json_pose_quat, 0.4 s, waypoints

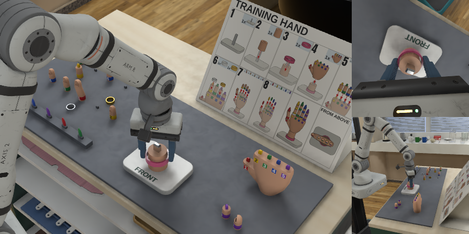R 506 60 942, 0 0 -100, -68 73 0, 56. Camera -10 -684 1906, 44 58 -68, 79 -61 0
{"arm": {"position": [0.506, 0.060, 0.942], "rotation": [0.001, 0.367, -0.930, -0.002], "gripper": 0.056}}

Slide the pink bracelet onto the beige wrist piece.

{"arm": {"position": [0.506, 0.060, 0.919], "rotation": [-0.004, 0.366, -0.930, -0.004], "gripper": 0.046}}
